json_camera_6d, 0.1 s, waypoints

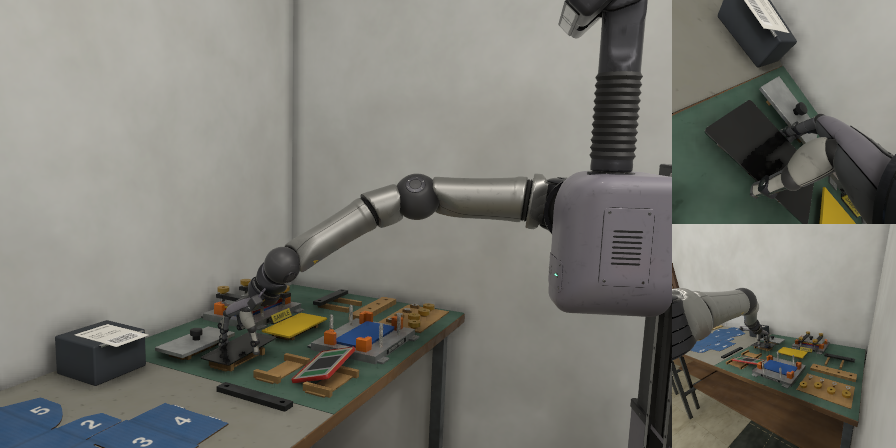R -196 244 1229, -2 99 17, -87 -10 49, 69, tips 13 -3 105, 19 79 107, 5 77 105, -8 35 47. Base. Camera 1307, 2 -99 -15
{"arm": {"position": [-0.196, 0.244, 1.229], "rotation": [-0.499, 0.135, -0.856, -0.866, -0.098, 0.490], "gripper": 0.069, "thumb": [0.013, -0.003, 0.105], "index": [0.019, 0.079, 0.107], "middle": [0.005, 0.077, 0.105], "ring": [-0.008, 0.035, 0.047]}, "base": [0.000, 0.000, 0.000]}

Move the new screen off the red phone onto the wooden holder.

{"arm": {"position": [-0.198, 0.244, 1.230], "rotation": [-0.499, 0.137, -0.856, -0.867, -0.101, 0.489], "gripper": 0.055, "thumb": [0.013, 0.004, 0.106], "index": [0.020, 0.083, 0.106], "middle": [0.005, 0.071, 0.105], "ring": [-0.008, 0.036, 0.047]}, "base": [0.000, 0.000, 0.000]}
